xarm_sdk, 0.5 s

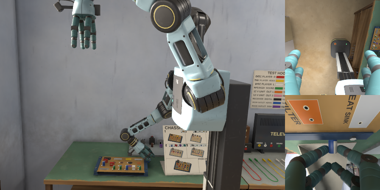R 173 -455 62, -75 3 -66, -4 -100 0, 12, tips 18 -13 131, 19 15 131, -19 4 131, -19 -9 131. L 460 180 730, 0 0 -100, 0 -100 0, 112, tips 19 66 131, 19 -66 131, -19 -66 131, -19 66 131. Base. Camera 308 956 702, -5 -98 -17, -100 4 3
right.set_servo_cartesian([172.9, -454.6, 62.3, -180.0, 48.7, -2.1])
right.set_gripper_position(92)
right.move_thumb(18.2, -13.3, 131.0)
right.move_index(18.6, 14.9, 130.9)
right.move_middle(-18.6, 4.2, 130.5)
right.move_ring(-18.6, -8.7, 130.7)
left.set_servo_cartesian([460.2, 180.5, 729.7, -179.9, 0.1, 0.1])
left.set_gripper_position(850)
left.move_thumb(18.6, 66.1, 131.0)
left.move_index(18.6, -66.1, 131.0)
left.move_middle(-18.6, -66.1, 131.0)
left.move_ring(-18.6, 66.1, 131.0)
base.move(0.0, 0.0, 0.0)

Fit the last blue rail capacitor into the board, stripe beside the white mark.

right.set_servo_cartesian([179.7, -455.3, 67.7, -180.0, 48.4, -2.1])
right.set_gripper_position(0)
right.move_thumb(18.3, -10.4, 130.1)
right.move_index(19.6, 11.9, 129.7)
right.move_middle(-18.6, 0.4, 128.7)
right.move_ring(-18.6, -5.2, 129.6)
left.set_servo_cartesian([460.2, 180.5, 729.8, -179.9, 0.1, 0.1])
base.move(-0.1, 0.0, 0.0)
